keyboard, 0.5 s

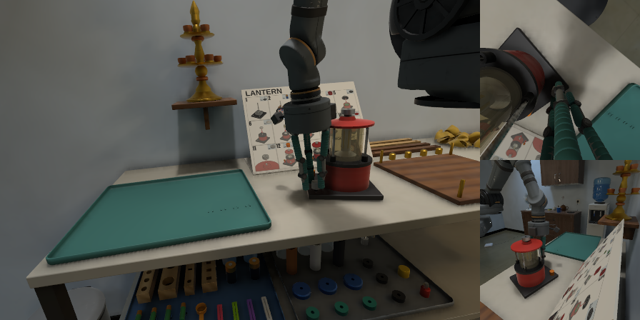R 163 244 552, 11 99 5, -10 6 -99, 26. Base. Camera 286, -2 30 95, 100 7 0

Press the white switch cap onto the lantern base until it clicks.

> f5 s1 x8
